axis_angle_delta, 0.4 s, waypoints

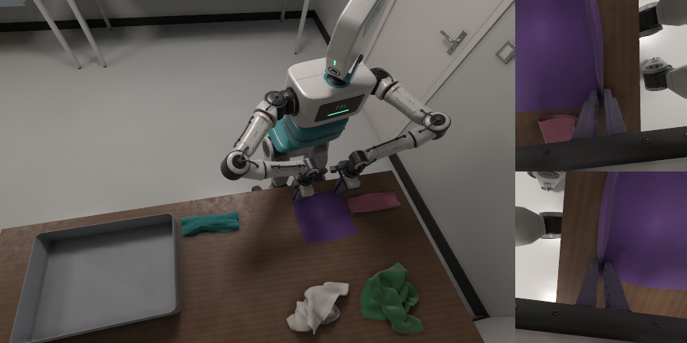R 313 -193 813, 3 -1 -100, 99 -15 4, 11. L 345 11 813, 3 -1 -100, -99 14 -3, 12. Base. Camera 688 -613 1888, -46 24 -86, 37 93 6

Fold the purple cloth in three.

right position: -0.1 -0.1 -0.2; rotation: 0.14 0.99 0.00 0.5; gripper: 0.7
left position: -0.1 0.1 -0.3; rotation: 0.00 0.72 -0.69 0.5; gripper: 0.8
base: 0.0 0.0 0.0
